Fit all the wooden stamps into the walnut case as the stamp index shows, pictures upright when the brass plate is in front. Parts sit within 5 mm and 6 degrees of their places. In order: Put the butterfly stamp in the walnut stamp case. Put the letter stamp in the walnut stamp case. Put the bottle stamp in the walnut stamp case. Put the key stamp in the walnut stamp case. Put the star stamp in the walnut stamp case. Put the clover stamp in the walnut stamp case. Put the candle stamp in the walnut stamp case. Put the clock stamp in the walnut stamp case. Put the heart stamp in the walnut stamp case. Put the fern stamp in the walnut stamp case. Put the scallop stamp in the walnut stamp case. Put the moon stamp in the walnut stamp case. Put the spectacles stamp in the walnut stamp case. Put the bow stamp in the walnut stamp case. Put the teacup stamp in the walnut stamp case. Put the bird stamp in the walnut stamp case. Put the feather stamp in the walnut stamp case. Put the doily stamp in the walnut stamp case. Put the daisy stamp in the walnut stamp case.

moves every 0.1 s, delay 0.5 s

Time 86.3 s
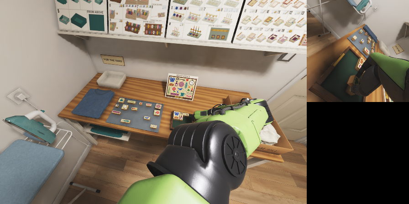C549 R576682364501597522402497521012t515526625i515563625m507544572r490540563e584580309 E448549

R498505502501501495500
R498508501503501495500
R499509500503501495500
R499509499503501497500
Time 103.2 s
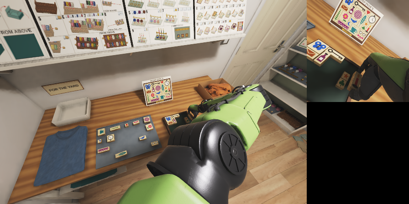C549 R570682376503599489470511595031t515515624i515578625m507544572r490540563e581571319 E448549

R500511499504500501500
R499510499503500500500
R499510499503500500500
R499509499503500500500
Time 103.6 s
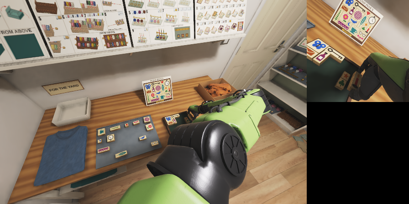C549 R570685377502600494469506595031t515515624i515578625m507544572r490540563e582576315 E448549

R499508499
R499507499502500500500
R500506499
R500504499501500500500
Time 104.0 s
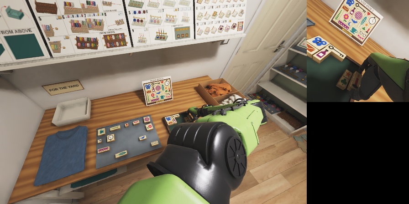C549 R570689376501600499469501595031t515515624i515578625m507544572r490540563e582583310 E448549

R500502500
hold
R500500500
hold
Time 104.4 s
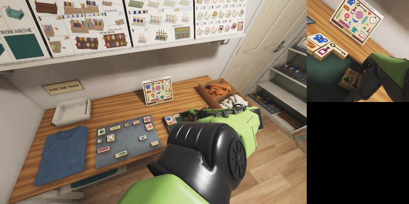C549 R570693376501600502469499595031t515515624i515578625m507544572r490540563e581588308 E448549

Rt499502500i500498500
Rt500501500i500499500
Rt500499500i500501500
Rt500498500i500502500
Rt500497500i500503500
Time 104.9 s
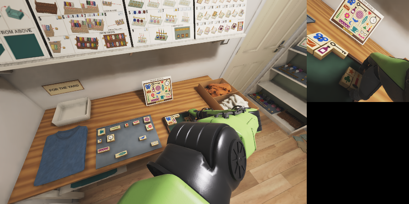C549 R570693376501600502469498595031t515515624i515578625m507544572r490540563e581589307 E448549

hold
Rm500500501r500500501
Rm500500502r500500502
R500498500
R500491500498500500500
R498483500496499499500r500500501
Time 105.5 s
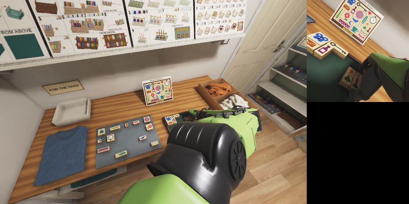C549 R570693376501600502469498595035t515512624i515581625m507544572r490540564e581589307 E448549

R490480496494494497500
R480483490494487494500
R469490483496480492500
R462496478499476492500
R462499477501476494500
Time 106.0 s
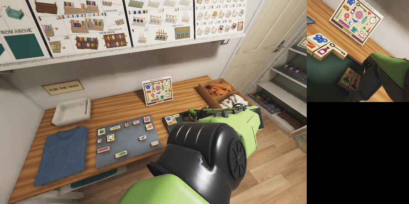C549 R570689376502600499469501595036t515512624i515581625m507544574r490540565e582583310 E448549

R467499479502478495500
R473499482502481496500
R479499486502485498500
R488499492501492499500
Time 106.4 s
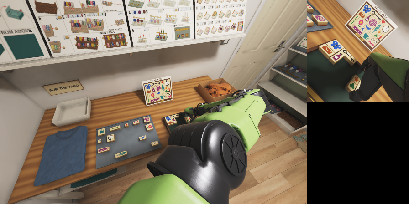C549 R558685369513599496445511583036t515512624i515582625m507544574r490540566e582573317 E448549

hold
hold
hold
R500500500
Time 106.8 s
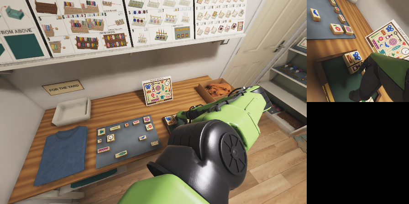C549 R546685362520598504424513563036t515512624i515582625m507544574r490540566e581572318 E448549

hold
B500500505
B500500513
B500500524
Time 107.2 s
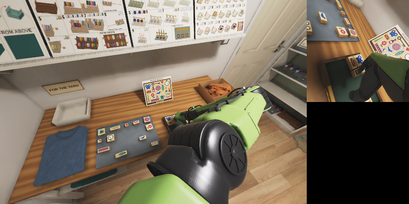C549 R545685362520598504423513563036t515512624i515582625m507544574r490540566e581572318 E448549

B500500534
R498499500500499500500 B500500543
B500500551
B500500559
B500500565
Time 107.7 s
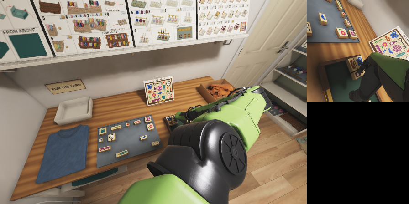C549 R545685362520598504423513563036t515512624i515582625m507544574r490540566e582572317 E448549

R499500500 B500500571
B500500575
B500500579
B500500580
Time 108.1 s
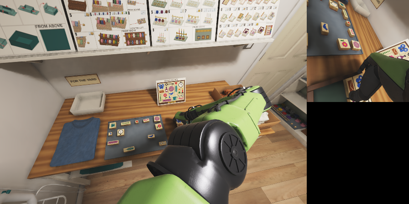C549 R545684362519598504423513562036t515512624i515582625m507544574r490540566e581572318 E448549

B500500581
B500500581
B500500579
B500500576
